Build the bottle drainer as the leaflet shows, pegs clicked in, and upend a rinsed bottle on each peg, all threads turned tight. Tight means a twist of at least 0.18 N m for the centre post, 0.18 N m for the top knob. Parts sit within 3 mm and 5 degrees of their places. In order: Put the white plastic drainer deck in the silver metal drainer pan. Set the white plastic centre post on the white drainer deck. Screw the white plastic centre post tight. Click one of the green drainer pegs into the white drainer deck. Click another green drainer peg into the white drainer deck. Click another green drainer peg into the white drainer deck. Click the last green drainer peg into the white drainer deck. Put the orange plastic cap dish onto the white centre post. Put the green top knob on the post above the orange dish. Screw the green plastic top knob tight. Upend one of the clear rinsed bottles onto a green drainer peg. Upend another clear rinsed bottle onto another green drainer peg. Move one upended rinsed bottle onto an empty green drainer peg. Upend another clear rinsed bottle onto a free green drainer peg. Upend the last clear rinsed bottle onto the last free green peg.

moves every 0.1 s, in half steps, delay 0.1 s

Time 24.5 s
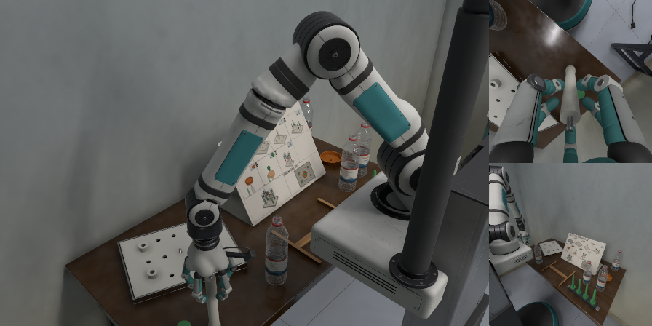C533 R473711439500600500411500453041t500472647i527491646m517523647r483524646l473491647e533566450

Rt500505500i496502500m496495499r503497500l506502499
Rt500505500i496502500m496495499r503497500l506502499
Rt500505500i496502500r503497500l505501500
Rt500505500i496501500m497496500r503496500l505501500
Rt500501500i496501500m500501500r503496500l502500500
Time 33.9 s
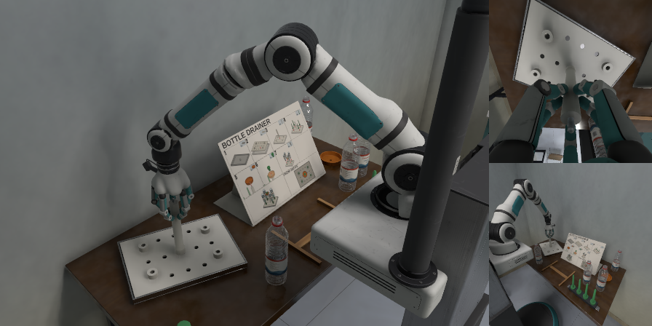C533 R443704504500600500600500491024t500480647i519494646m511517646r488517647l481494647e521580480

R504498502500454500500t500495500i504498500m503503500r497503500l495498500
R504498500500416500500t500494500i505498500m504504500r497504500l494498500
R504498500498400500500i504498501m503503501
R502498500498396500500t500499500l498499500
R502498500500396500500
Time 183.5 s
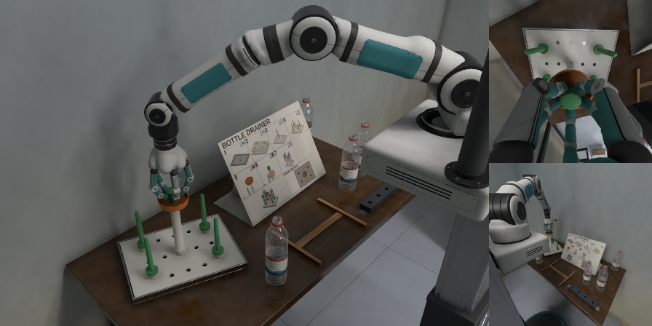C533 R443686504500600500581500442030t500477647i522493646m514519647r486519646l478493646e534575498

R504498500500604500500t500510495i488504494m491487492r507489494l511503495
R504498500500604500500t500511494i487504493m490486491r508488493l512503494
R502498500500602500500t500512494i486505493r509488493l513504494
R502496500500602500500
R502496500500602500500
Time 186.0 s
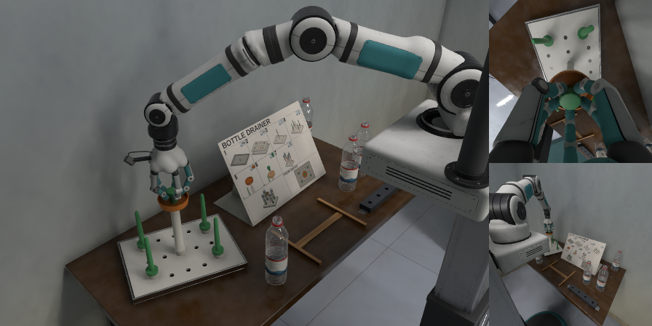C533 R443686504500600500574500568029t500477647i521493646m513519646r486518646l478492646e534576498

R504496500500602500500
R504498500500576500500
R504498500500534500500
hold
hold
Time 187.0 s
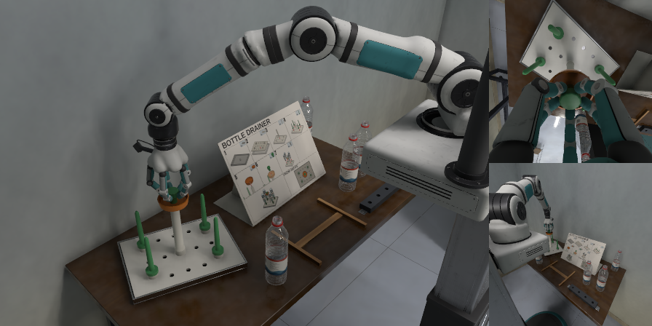C533 R443686504500600500599500513032t500476647i523493647m513520647r485520647l477492646e534576498

R504498500500488500500t500499500i501499500m501500500r500501500
R504498500500454502500t500497500i503498500m502502500r498503500l497499500
R504498500500418502500t500494499i506497499m504505499r497505500l494499500
R504496500500400500500m504504499
R502496502500398500500t500497500i503499500r499502500l497499500
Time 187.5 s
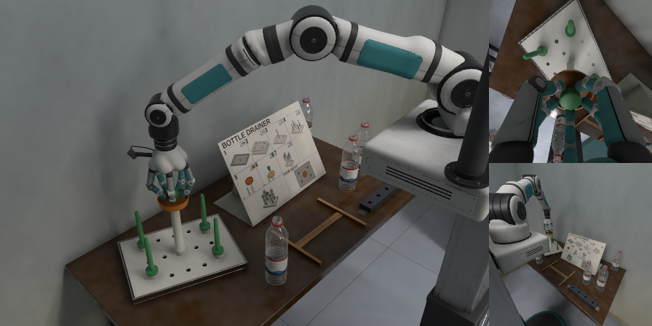C533 R444686504500600500584500554040t500472647i526491646m516523647r483523646l473491646e534575498

R502496502500398500500m501501500
R504496502500398500500l501500500
R504498500498398500500
R504498500498400500500
R504498500500400500500
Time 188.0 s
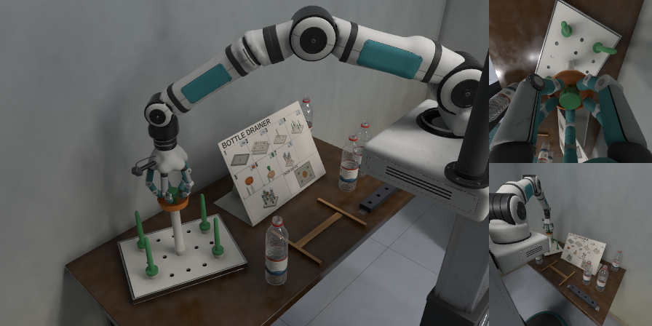C533 R443686504500600500502500600044t500470647i529491646m518525646r482524646l472490646e534576498

R504496500500398500500
R504496500500398500500
R504498502498398500500
R504498500498398500500
R502498500500398500500
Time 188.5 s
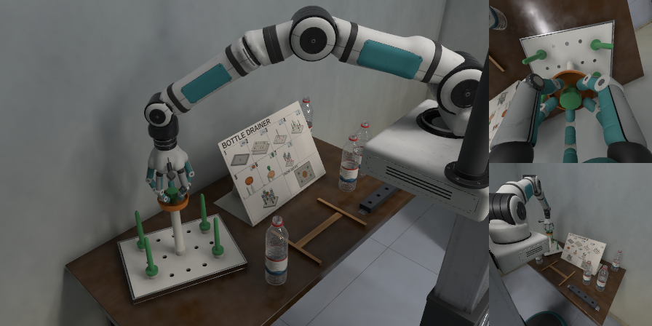C533 R444686504500600499418501558044t500470647i529491646m518525646r482524646l472491646e534576498

R504496500500398502500
R504498500500398500500
R504496502500400500500
R504498500500400500500
R504498500500398500500
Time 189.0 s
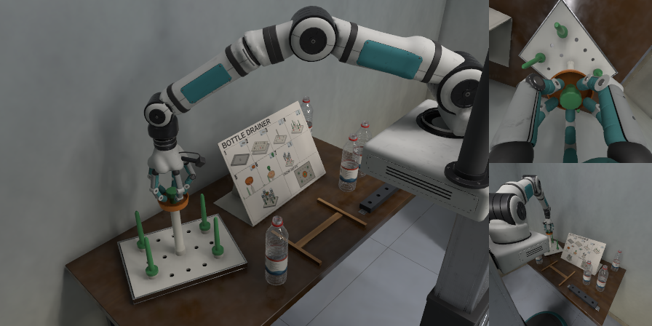C533 R443686504500600500406500465044t500470647i529491646m518525646r482524646l472491646e534576498

R504498500500398500500
R504496500500398500500
R504496500500398500500
R504498500498398500500
R504498502498398500500
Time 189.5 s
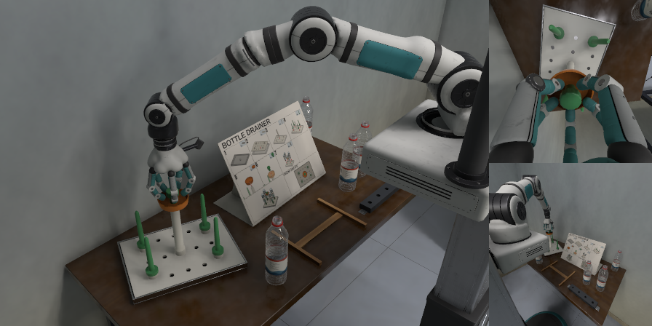C533 R443686504501600500477500403044t500470647i529491646m518525646r482524646l472491646e534576498

R504498502500400500500
R504496500500400502500t500502500i499500500m500499500r501499500l501501500
R504496500500398502500t500506500i496501500m498496500r503497500l504502500
R504496500500398500500
R502498500500398500500t500506500i496502500m497496500r503497500l504501500
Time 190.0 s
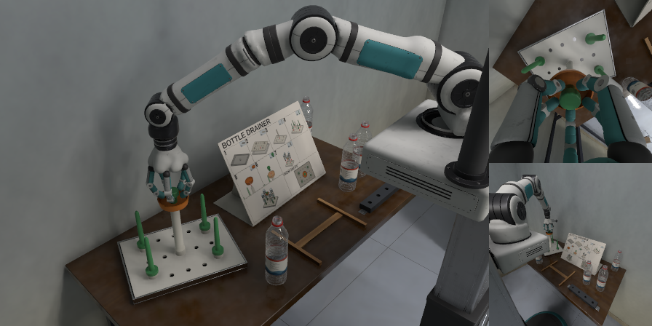C533 R444686504500600500567500426039t500473647i527491647m517523646r484523646l474492646e534576498

R502498500500406500500t500506500i495502500m497496500r502496500l504501500
R504498500500442500500t500500499r502496500l504501500
R504498500500480500500t500499499i495501500m499499500r499500500l504501500
Rt500504499i497501499m498498499r502498499l502501499
R504498500500508500500t500510497i491503496m495493496r506493496l508503496
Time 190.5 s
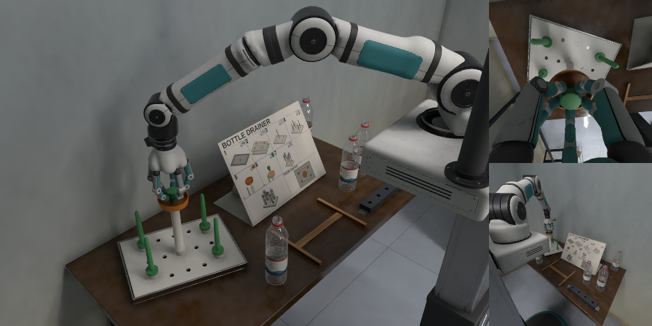C533 R443686504500600501596500472034t500475647i523493647m515520647r485520647l477492647e534576498

R504498500500544500500t500513495i486504492m491488493r509488493l513505493
R506498499500582500500t500513494i485505491m490486492r510487492l515505492
R506498499500600502500m490487492r508487492
R506498499500602502500i486505492r508487493l514503493
R504498500500602500500
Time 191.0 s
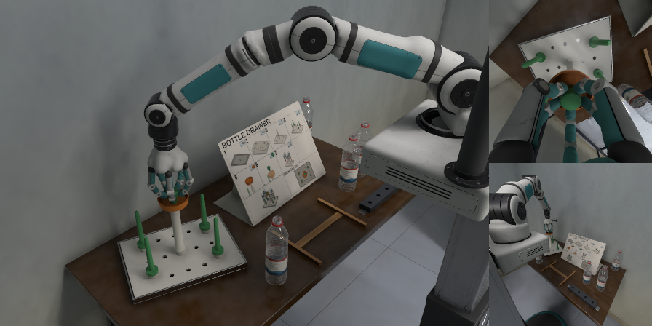C533 R443686504500600501562500422030t500478647i521493646m514519646r486519646l478493646e534576498

R504496500500604500500
R504496500500604500500
R504498500500602500500
R504498500500602500500
R504496500500604500500
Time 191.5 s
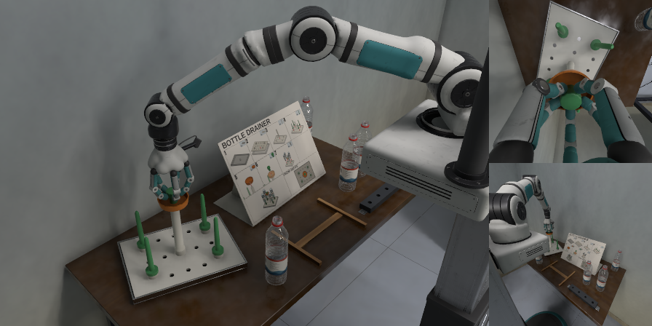C533 R444686504500600500460500408030t500478647i521493646m514519646r486519646l478493646e534576498

R502498500500604500500
R502498500500602500500
R502496500500602500500
R502498500500602500500t500513494i487506493m490488493
R502498500500602502500
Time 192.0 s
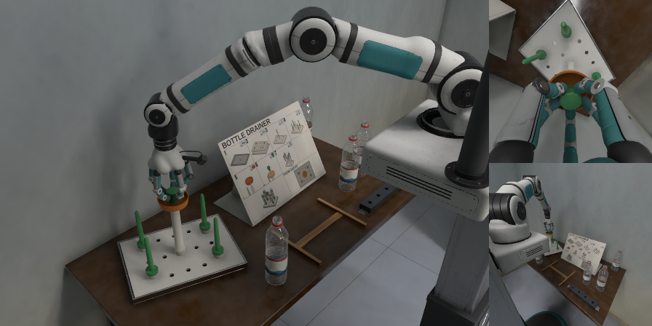C533 R444686504501600500404501473030t500478647i522493646m514519646r486519646l478493646e534576498

R502496502500604502500
R502498502500604500500
R502498502500602500500
R502498502500602500500
R502498502500602500500
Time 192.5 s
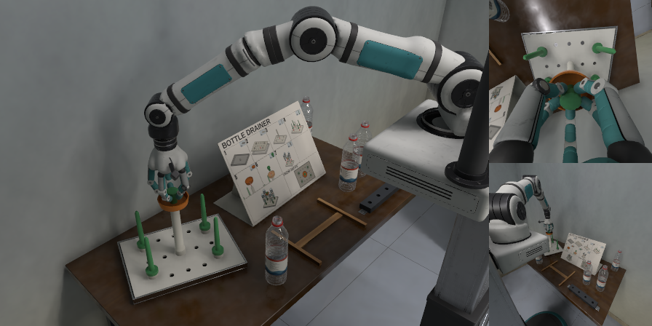C533 R444686504500600499424501565030t500478647i522493646m514519646r486519646l478493646e534576498

R502498502502604500500
R504498502502604502500
R504498502500602502500
R504498502500602500500
R504498502500602500500
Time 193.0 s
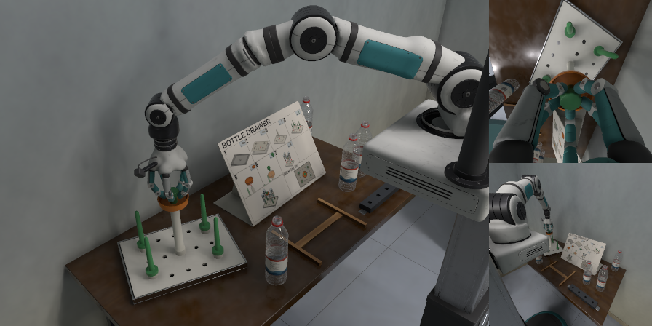C533 R443686504500600500512500599030t500478647i522493646m514519646r486519646l478493646e534576498

R504498502502602500500t500514493
R504498502500604500500
R504498502500604500500
R504498502500602500500
R506498501502594500500
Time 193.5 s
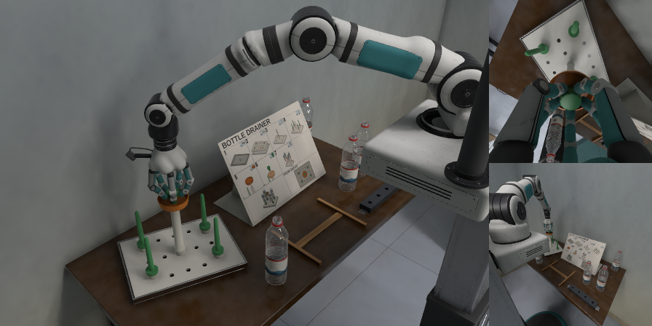C533 R443686504500600500589500545030t500478647i522493646m514519646r486519646l478493646e534576498

R506498501502560500500
hold
hold
R506498501500500500500
hold
Rt500511495i491504496m493491495r506490495l510502496
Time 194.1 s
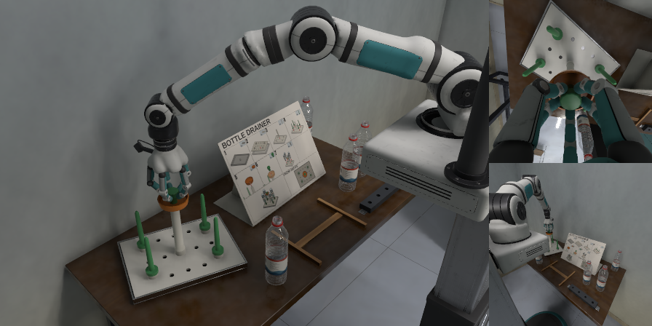C533 R443686504500600501600500510030t500478647i522493646m513519646r486519646l478493646e534576498

R506498501500496500500t500504499i497501499m498497499r502497499l503501499
R506498499500494500500t500499500i501500500m500501500r500501500l499500500
R504498500500494500500r500501500
R504498500500494500500t500500499m501501499
R504498500500494500500t500500499i501500499r500501499l500500499
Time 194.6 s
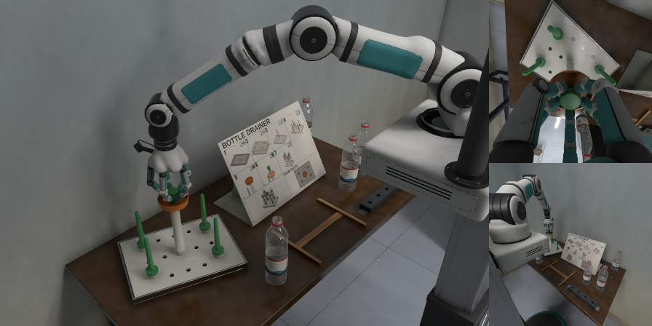C533 R443686504500600500599500512033t500476647i523493647m514520647r485520647l477492647e534576498

R504498500500488500500t500497500i503499500m502502500r499503500l497500500
R504498500500452500500t500493500i506498500m504504501r497506500l494499500
R504496500500414500500t500492499l493499500
R504496500500398500500t500496499i503499500m502502500r498502500l497499500
R504496502500396500500i501499500r500499500
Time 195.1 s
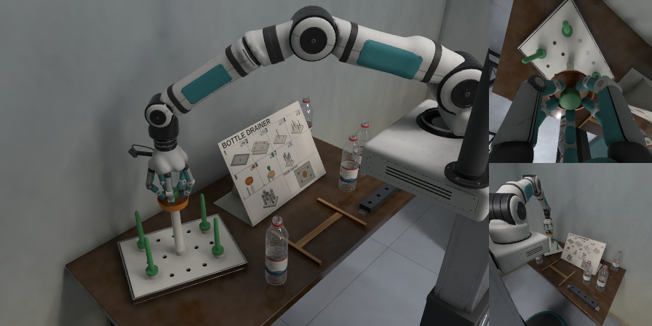C533 R444686504500600500588500547043t500470647i528492646m517524647r482525646l472491646e534576498

R504498502500398500500t500501500r501499500
R502498500498400500500
R502498500498400500500
R504496502500400500500
R504498500500398500500
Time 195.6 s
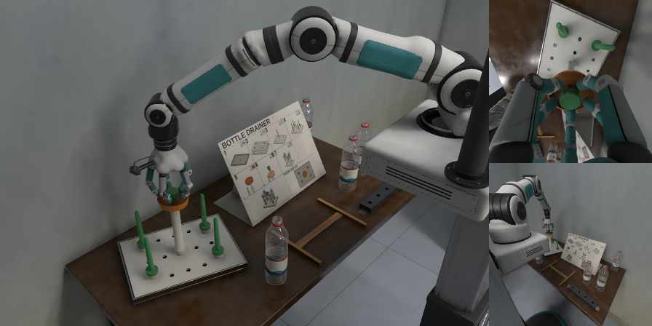C533 R443686504500600500501500600044t500469646i529491646m518524646r483524646l471491646e534576498

R504498500500396500500
R504498500500396500500
R504496500498396500500
R504496500498394500500
R504498502500394500500
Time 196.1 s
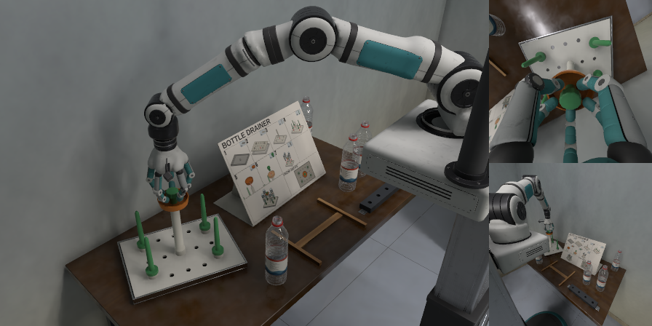C533 R443686504500600500423500563044t500469646i529491646m518524646r483524646l471491646e534576498

R504498500500396500500
R504498500500396500500
R504498500500394500500
R504498500500394500500
R504496500498396500500
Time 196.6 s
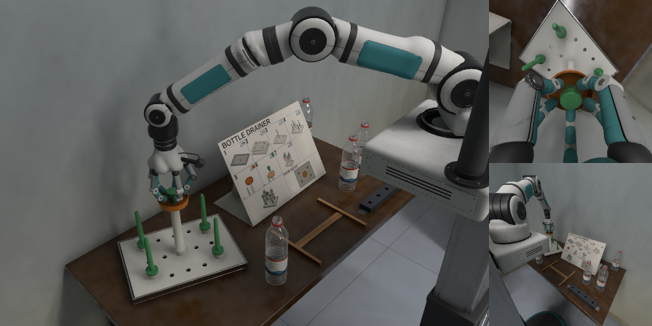C533 R444687504501600500405501468044t500469646i529491646m518524646r483524646l471491646e534576498

R504496500498396500500i499500500r500499500
R504498502500396502500t500504500i496501500m498497500r502496500l504501500
R504498500500394502500
R504496500500394500500t500504500i496502500m497497500r503496500l504502500
R502496500500398500500t500504500i496502500m497497500r503496500l504502500
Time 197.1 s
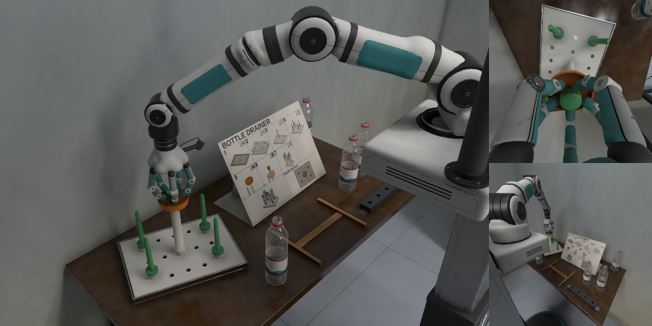C533 R444687504500600500476500403039t500472646i526491647m516522646r484522647l473491646e534576498

R504498500500432500500t500504500i496502500m497497500r503496500l504502500
R504498500500474500500t500504500i495501500m498496500r501500500l505501500
Rt500499500i500499500m499498500l502500500
R504498502500502500500t500503498i494501497m497495497r505495497l505502497
R504498502500536500500t500507496i489503494m494491494r508489494l511504494
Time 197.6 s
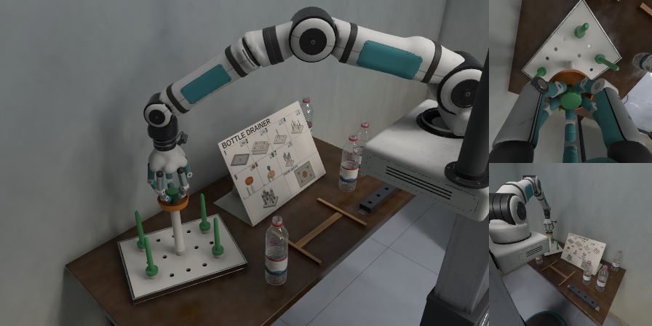C533 R443686504501600500527500404033t500476647i523493647m514520647r485520647l477493647e534576498

R504498502500578502500t500511495i484505492m491487492r510486492l515505492
R504498502500598502500
R504496502500604500500
R504496500500604500500i486505493m492489493r509486492
R504496500500604500500t500509496
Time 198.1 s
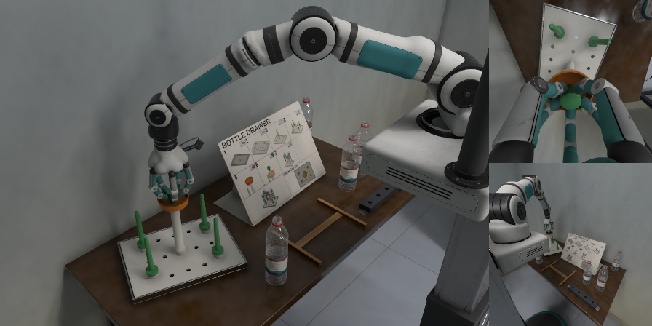C533 R444687504500600500460500409030t500477646i522493646m513519646r487519646l478493646e534576498

R504496500500604500500
R504496502500604500500
R504496502500604500500
R504496502500604500500
R504496502500604500500
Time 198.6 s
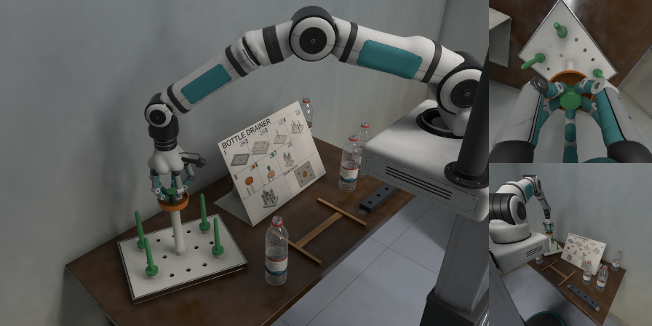C533 R444687504500600500401500484030t500477646i522493646m513519646r487519646l478493646e534576498

R504496500500604500500
R504496500500602500500
R504496500500602500500r508486493l514504493
R504496502500592500500
R504496502500578500500
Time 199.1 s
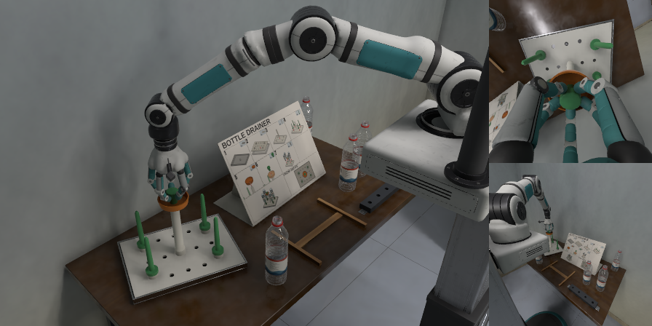C533 R443687504500600500432500573030t500477646i522493646m514518646r487519646l478494646e534576498

R504496500500562500500i486507493m490490494r506485493l514503493
R504498500500550500500
R504498500500540500500i487509492m488492493r504484492l515500493
R504498500500530500500
R504498500500518500500i487512492m487493493r503483492l516498493
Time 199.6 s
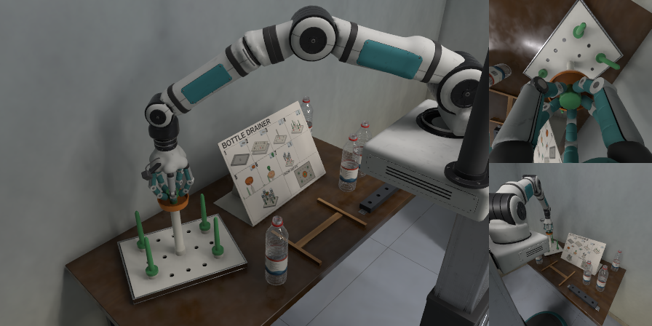C533 R444687504500600500481500598030t500477646i521490646m515517646r489520647l478496646e534576498

hold
Ri488513493r502483492l516497493
hold
Rm486494494r501482492l517496493
R504498500500512500500
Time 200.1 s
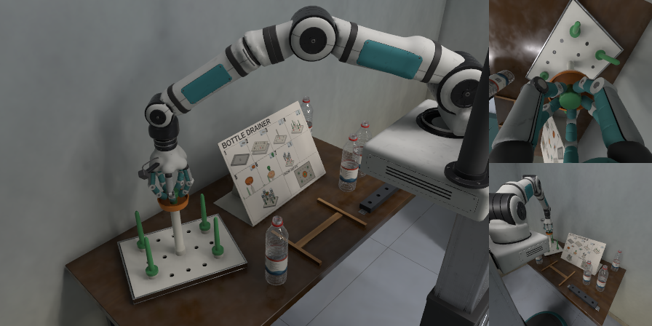C533 R444687504500600500488500599029t500477646i522491646m515517646r488519646l478495646e534576498

R504498500500524500500i488513492l517495492
R504498500502530500500
R504498500502530500500
R504498500500522500500l515499493
hold
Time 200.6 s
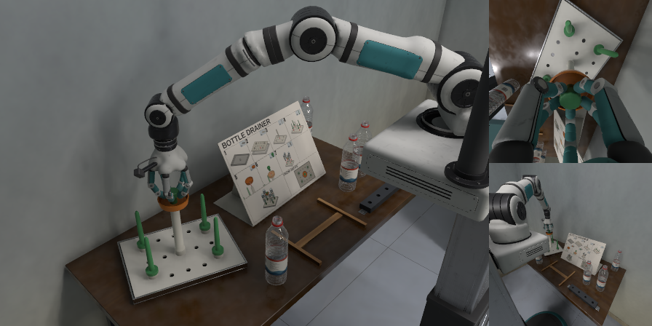C533 R444687504500600500506500600029t500477646i522492646m514518646r487518646l479492646e534576498

hold
Rt500508496i489510493m489494494r504486493l513500494
Rt500503499i496505498m495498498r501494498l506500498
Rt500499500i501500500m500501500r499500500l500499500
Rr499500500l500499500
Rt500499500m500501500r499500500l499499500
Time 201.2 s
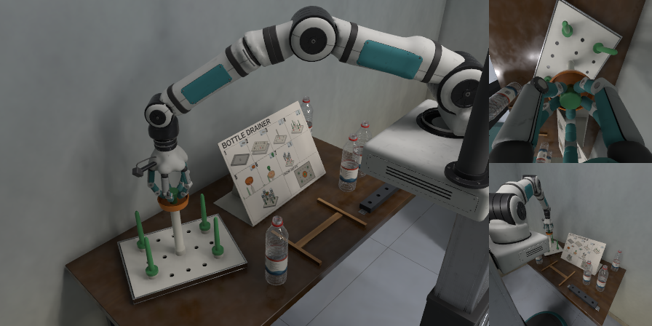C533 R444687504500600500510500599031t500476646i523492647m515519646r487519647l478493646e534576498

Rt500499500i501500500r499500500
Rt500498500i502500500m501502500r498501500l498499500
Rt500494500i506499500m503505500r496505500l494498500
Rm503505500r496505499
Rr497504500
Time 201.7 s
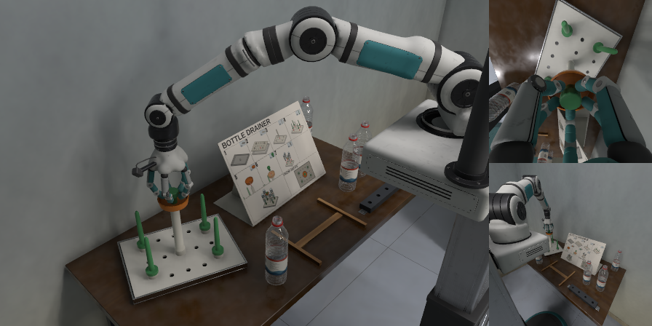C533 R444687504500600500511500599040t500472646i527491647m517522646r484522647l474491646e534576498

R502494502
R502484502
R504474500
R504466500
R504466500
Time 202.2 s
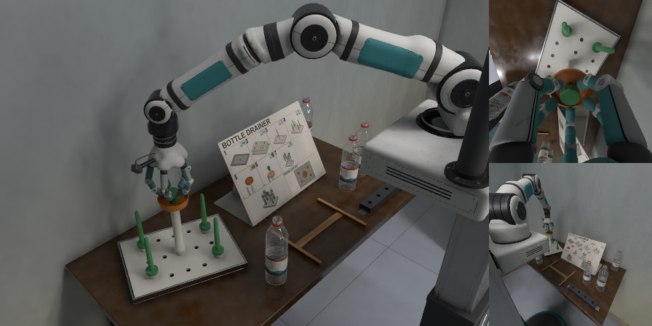C533 R444683504500600500511500599045t500469646i529490647m519525646r482525647l471490646e535574498

R504478500
R502490500
hold
hold
hold
Rt500494503i509497503m503505503r497505502l491497503
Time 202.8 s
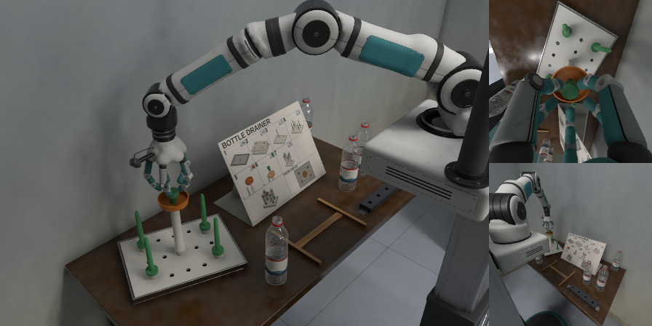C533 R443680504500600500511500599046t500469646i529490647m519525646r482525647l471490646e535572498

Rt500477506i527491506m513519506r487519505l473491506
Rt500461505i562480496m523533504r476533504l438480496
Rt500452499i569478484m530541498r473537499l431478484
Rt500462495i554483479m523532495r477532495l445482479
Rt500478494i528491483l476492487
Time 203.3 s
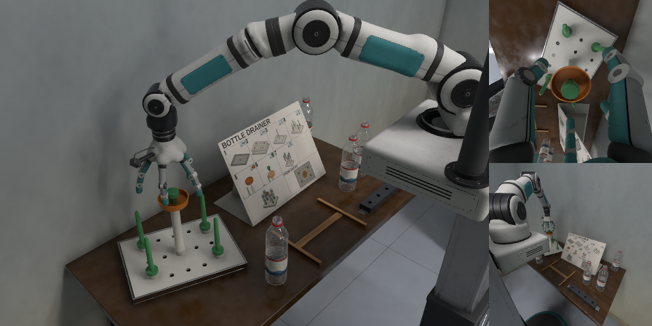C533 R443680504500600500511500599133t500424651i592470644m544561651r457559651l408470644e535572498

Ri512496491m505507497l488496491
Ri507498494l493498494
hold
Rt500503500r500500499l497499497
R505500511499494506500t500510501m498497500r502497500
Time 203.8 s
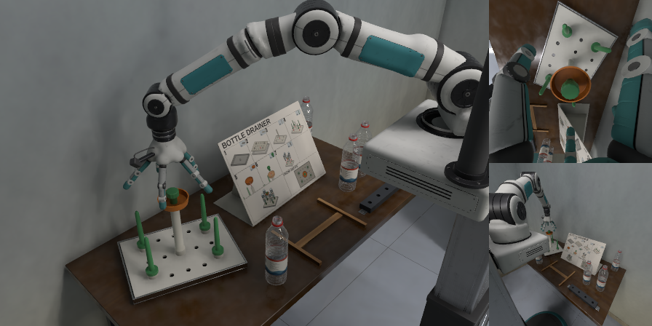C533 R443680504500600500511500599158t500410646i612464630m553572647r448573647l388464630e535572498

R509504525495484513500t500512501m496494500r504494500
R518496548497468523500t500511500m494492500r506492500
R528482569500454534500t500507499m494492499r506491499
R539470574506452538500t500505499m494492499r506491499
R543464572514456537500t500504500m494492500r506492500
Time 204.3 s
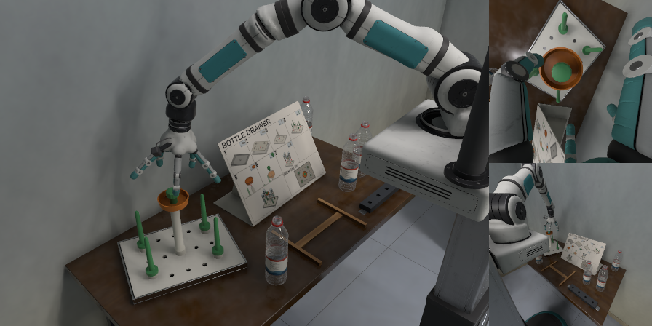C533 R447678516480598496483500599136t500425647i613464629m545563647r455562647l387463629e541561504

R542462566522460534500t500504500m494491500r506492500
R542464564528466529500t500506500m493491500r507491500
R537468562529470525500t500507500m493491500r507490500
R532476553528478519500t500508500m494492500r503496500
R527482543526484513500t500508500m497496500r503496500
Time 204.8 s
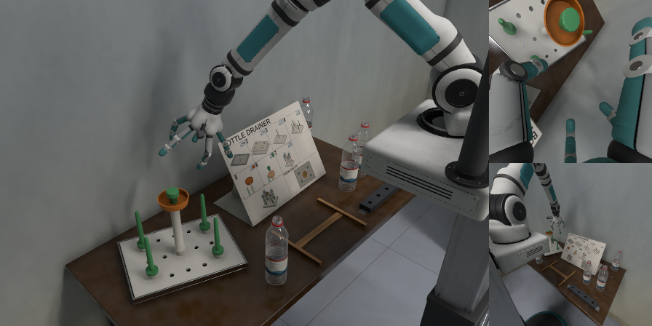C533 R456669535453588506455470584109t500433647i613464629m536550647r464549646l387463629e555544510

R523486538523486509500t500508500m498497500r502497500
R521486538523488509500t500499500m500499500r500499500
R526482549531486510500t500499500i498500502m497495500r503496500l502501502
R537478572546482511500t500501500i500499500m499499500r501499500l500500501
R540476586555482508500t500505500r501499500
